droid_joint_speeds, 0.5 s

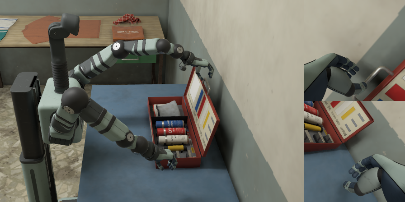R joints 166 29 -19 121 -14 -5 -48, 490 -310 154, 16 7 -99, 93 33 17, 19, tips 12 23 104, 18 55 105, 4 55 106, -11 55 102. L joints 129 5 53 45 49 -12 -40, 727 117 340, 35 0 -94, -94 0 -35, 29, tips 13 -18 104, 18 -60 105, 3 -60 105, -11 -60 102. Torso joints 660. Base. Camera 316 -1406 1132, 8 85 -52, 100 -8 3

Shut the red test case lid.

[0.00, 0.00, 0.00, 0.00, 0.00, 0.00, 0.00, 0.76, 0.000, 0.000, 0.000, 0.000, 0.000, 0.000, 0.000, 0.000, 0.000, 0.000, 0.000, 0.000, -0.04, 0.02, 0.00, 0.04, -0.04, 0.05, 0.02, 0.67, -0.001, -0.003, 0.000, 0.000, 0.003, -0.001, 0.000, 0.003, 0.000, 0.000, 0.000, 0.000, 0.000, 0.000, 0.000, 0.000]
